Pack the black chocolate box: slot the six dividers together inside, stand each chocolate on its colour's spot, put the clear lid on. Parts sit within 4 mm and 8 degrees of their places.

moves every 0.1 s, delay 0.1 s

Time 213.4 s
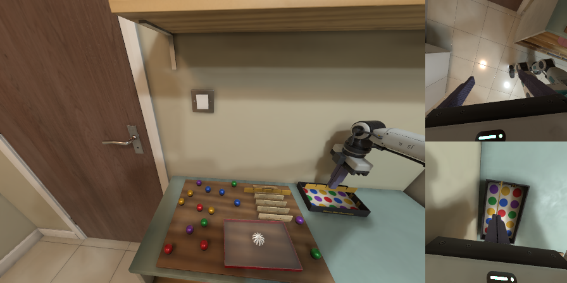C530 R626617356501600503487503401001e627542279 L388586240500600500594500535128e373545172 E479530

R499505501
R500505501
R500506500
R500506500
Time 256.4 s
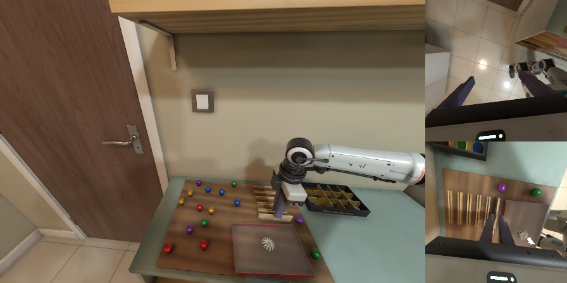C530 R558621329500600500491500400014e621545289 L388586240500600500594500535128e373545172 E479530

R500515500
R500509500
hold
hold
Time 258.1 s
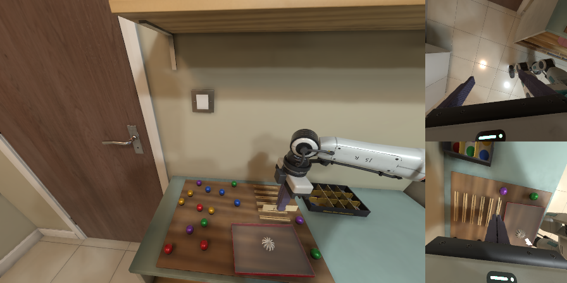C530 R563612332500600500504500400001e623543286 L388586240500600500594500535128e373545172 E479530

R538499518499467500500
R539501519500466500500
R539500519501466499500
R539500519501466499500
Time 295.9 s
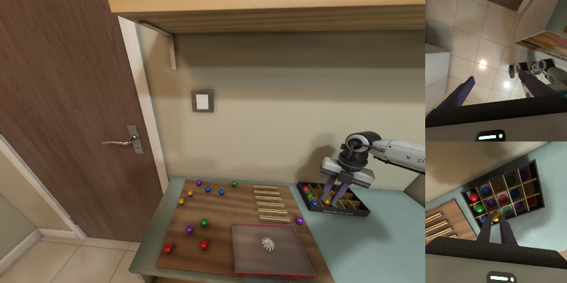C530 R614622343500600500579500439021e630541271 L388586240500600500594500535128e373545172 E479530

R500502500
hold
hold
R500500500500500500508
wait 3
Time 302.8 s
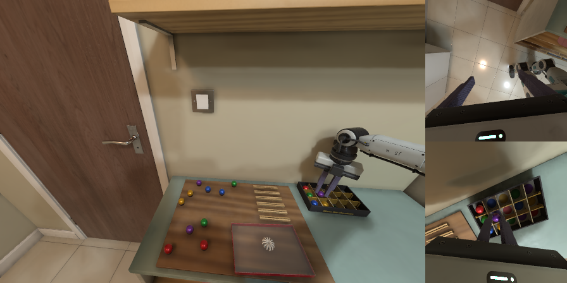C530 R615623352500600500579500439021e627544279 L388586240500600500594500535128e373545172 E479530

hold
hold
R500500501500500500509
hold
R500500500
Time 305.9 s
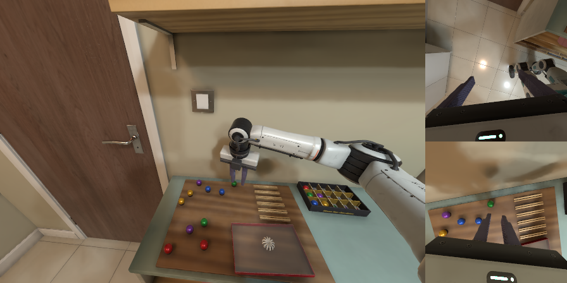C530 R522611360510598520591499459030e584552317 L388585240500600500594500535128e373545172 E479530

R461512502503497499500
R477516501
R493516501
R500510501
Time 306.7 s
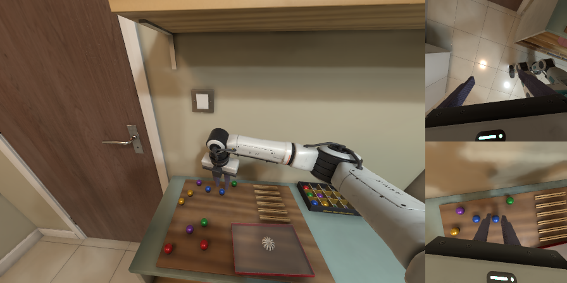C530 R511619361510597522592499462030e575556319 L388585240500600500594500535128e373545172 E479530

R500510499
R500513499
R500512499
R500507500
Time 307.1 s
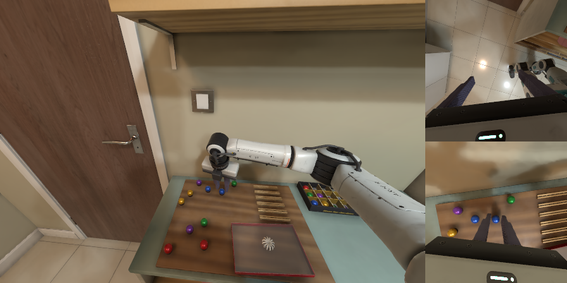C530 R511624360510597522592499462030e575558319 L388585240500600500594500535128e373545172 E479530

R500502500500500501500
R500500500
hold
R500500500500500500497
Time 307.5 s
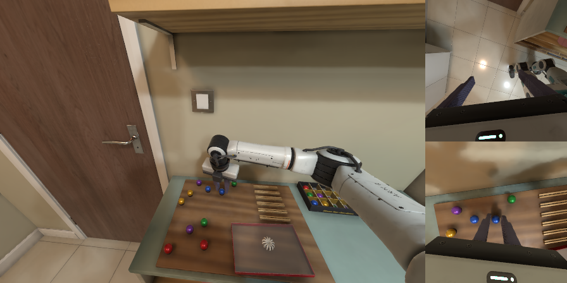C530 R511624360509597522592500462030e575558318 L388585240500600500594500535128e373545172 E479530

R500500500500500500496
hold
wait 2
R500500500500500500497
hold
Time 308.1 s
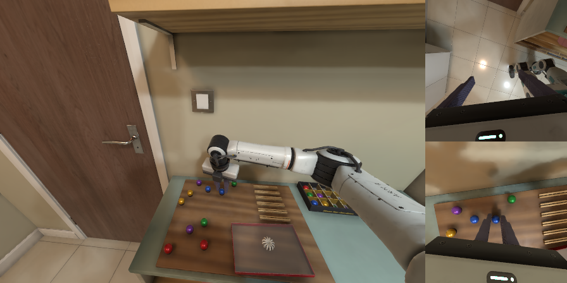C530 R511624360509597522592500462023e575558318 L388585240500600500594500535128e373545172 E479530

R500500500500500500497
hold
hold
R500498500
R500492500
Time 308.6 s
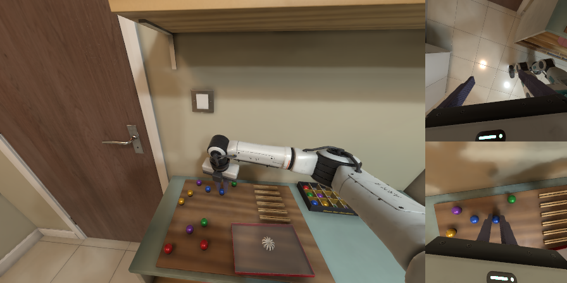C530 R511624360509597522592500462022e575558318 L388585240500600500594500535128e373545172 E479530

R501482501
R505469501
R512462500
R529471501
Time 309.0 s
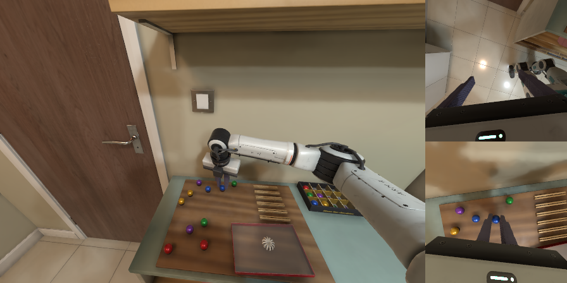C530 R513614361509597523592500462022e578553319 L388585240500600500594500535128e373545172 E479530

R545487502
R553497502
R553500502
R553500502
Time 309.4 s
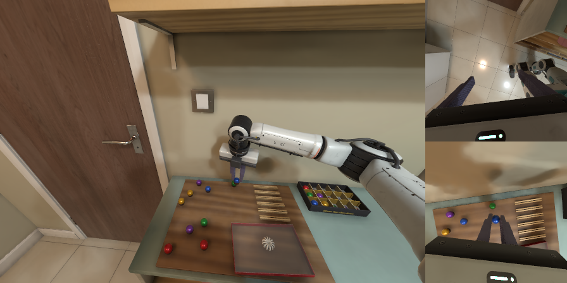C530 R532608361509597523592501462021e596550311 L388585240500600500594500535128e373545172 E479530

R553500502
R553500502
R553500502
R553500502
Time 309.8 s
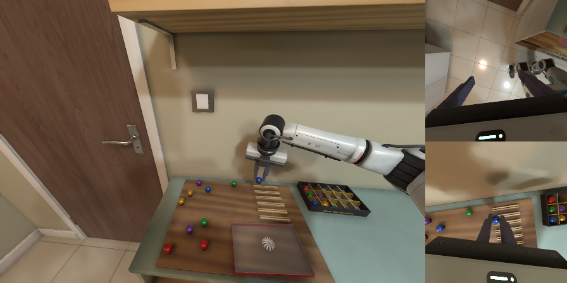C530 R556608362509597523592500462021e611548300 L388585240500600500594500535128e373545172 E479530

R554500502500501499500
R554500502
R553500502
R553500502
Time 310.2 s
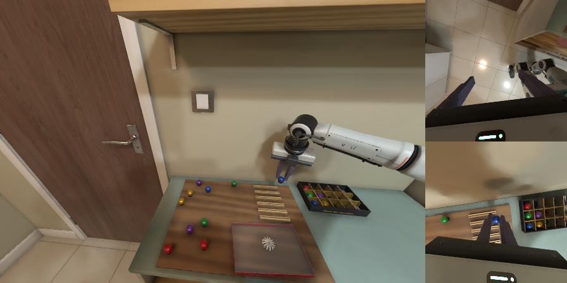C530 R580608362509597522592500461021e622545287 L388585240500600500594500535128e373545172 E479530

R553500502
R553500502
R552501502
R547508502
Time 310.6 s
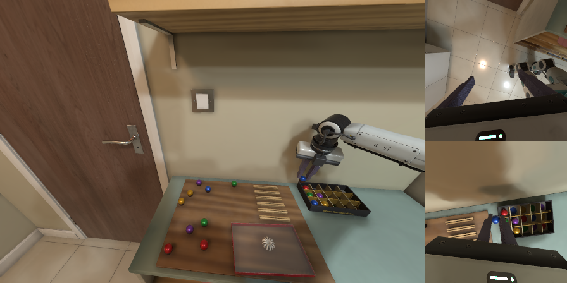C530 R603608363509597522592500461021e627542278 L388585240500600500594500535128e373545172 E479530

R540515502
R524518501
R507517500
R500511500
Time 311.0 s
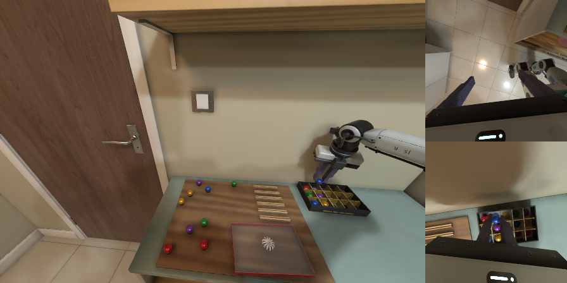C530 R617615363509597522592500461021e628542276 L388585240500600500594500535128e373545172 E479530

hold
hold
hold
R499505500
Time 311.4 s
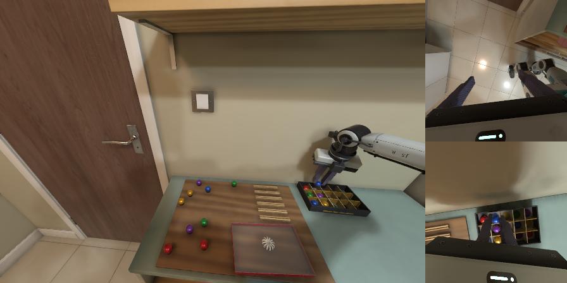C530 R617617363510597522592500461021e628542276 L388585240500600500594500535128e373545172 E479530

R499511501
R500513501
R500512500
R500507499500499500500
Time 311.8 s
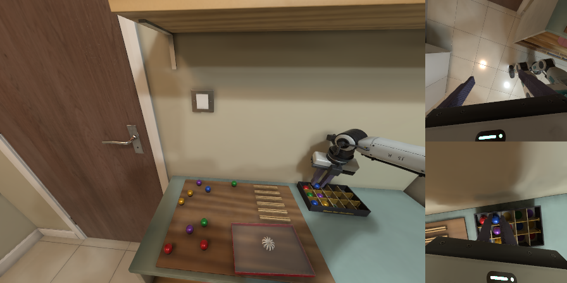C530 R617622364510597522592500461021e628543277 L388585240500600500594500535128e373545172 E479530

hold
R500500500
hold
R500500500500500500508
R500500500
hold
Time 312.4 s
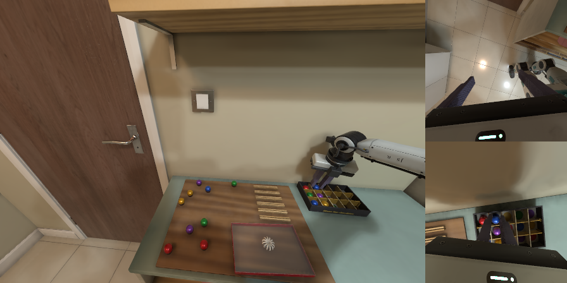C530 R617622363510597522592500462025e628543277 L388585240500600500594500535128e373545172 E479530

hold
hold
hold
R500492500
R497482500
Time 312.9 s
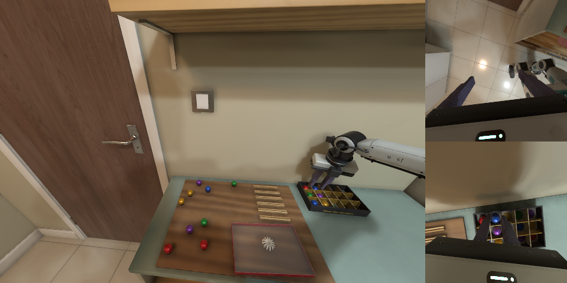C530 R617621363510597522592500462029e628543276 L388585240500600500594500535128e373545172 E479530

R484475501500499500500
R470475503499498501500
R457484504498496501500
R449495505498496500500
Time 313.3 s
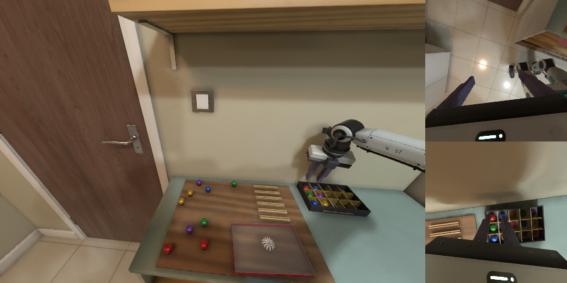C530 R605611365508597522594500465029e626543280 L388585240500600500594500535128e373545172 E479530

R445500505498496500500e486505526
R445500505498495501500
R445500505498495501500
R445501504498496501500
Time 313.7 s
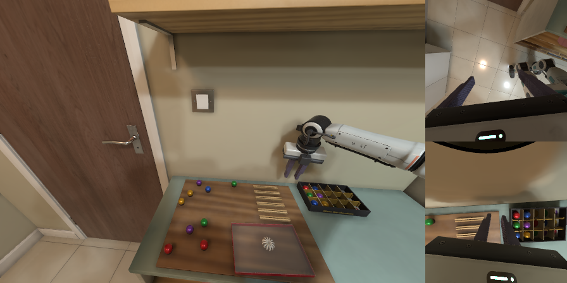C530 R581612367506598519596500472029e619546292 L388586240500600500594500535128e373545172 E479530

R445500505499496501500
R445500505499495501500
R446501504498495501500
R446500504498495501500
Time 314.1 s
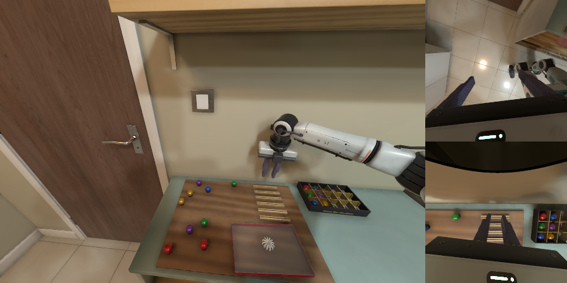C530 R556612369504598517598500478029e606550304 L388586240500600500594500535128e373545172 E479530

R445500505498495500500
R446501505498496500500
R449506505499496501500
R456511504499496501500
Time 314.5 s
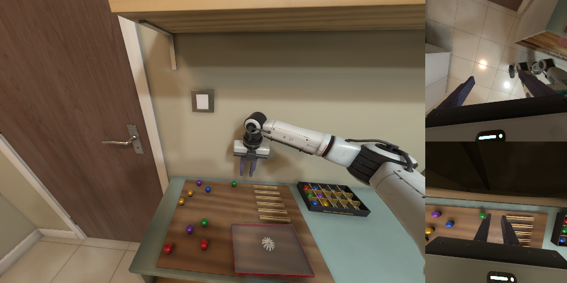C530 R533613372502599514599500485029e589552315 L388586240500600500594500535128e373545172 E479530

R474516502
R491518500
R500512500
hold
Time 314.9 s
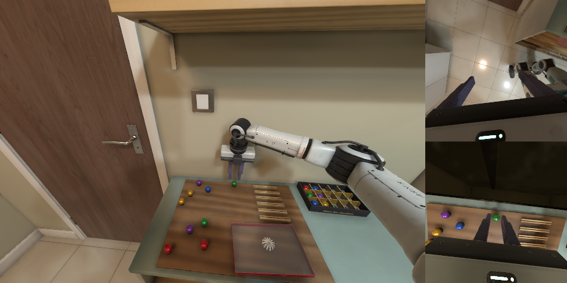C530 R526619372502599513599500487029e583554317 L388585240500600500594500535128e373545172 E479530

hold
hold
R500505500
R500510500
R500512500
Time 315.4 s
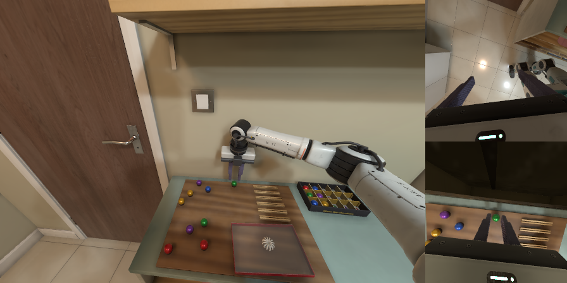C530 R526621372502599514599500487029e584555316 L388586240500600500594500535128e373545172 E479530

R500511500
R500507500
hold
hold
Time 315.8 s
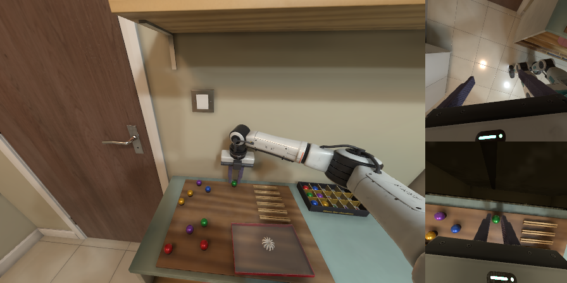C530 R526624372502599514599500487029e584557316 L388586240500600500594500535128e373545172 E479530

R500500500500500500497
R500500500500500500496
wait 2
R500500500500500500497
hold
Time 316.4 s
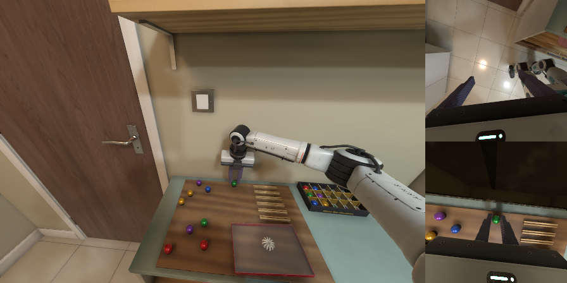C530 R526624372502599514599500487022e584557316 L388586240500600500594500535128e373545172 E479530

R500500500500500500497
hold
R500499500
R500492500
R501483500
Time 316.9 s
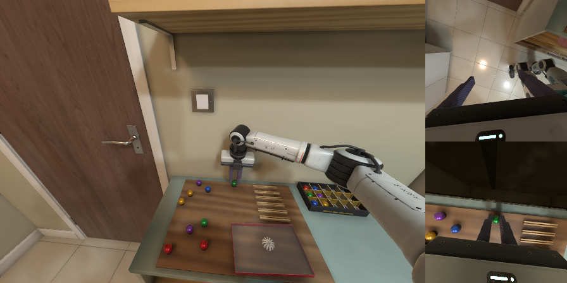C530 R526623372502599514599500487021e584556316 L388586240500600500594500535128e373545172 E479530

R504470499
R510462497
R526471493500504500500
R542486488500507500500
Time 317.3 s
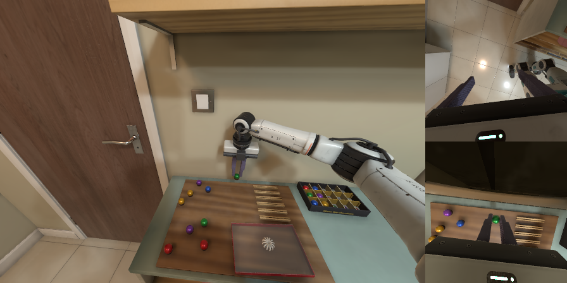C530 R532610371502599514599500484021e589551315 L388586240500600500594500535128e373545172 E479530

R550496486500508500500
R550499485499508500500
R550500485499508499500
R550500485499508499500
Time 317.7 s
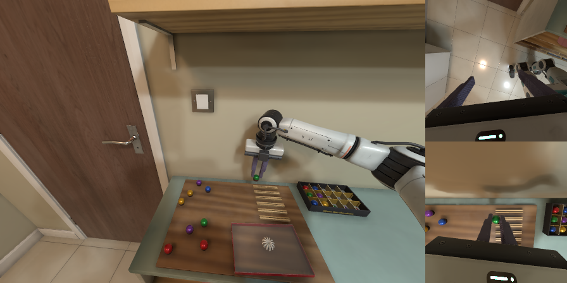C530 R554608364504599514596500473021e606549304 L388586240500600500594500535128e373545172 E479530

R550501485499507500500
R550500486500507500500
R551500486500508500500
R550500485500508500500
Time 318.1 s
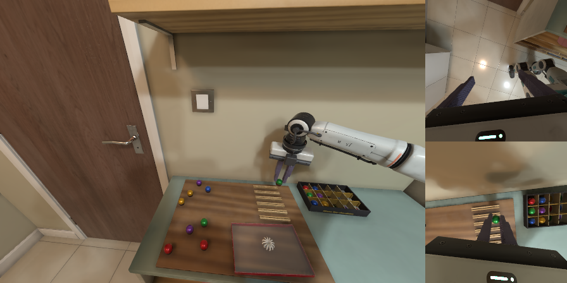C530 R576609357505599513592501462021e620546290 L388586240500600500594500535128e373545172 E479530

R550500485499508499500
R550500486499508499500
R550500486500508500500
R550500485500507500500
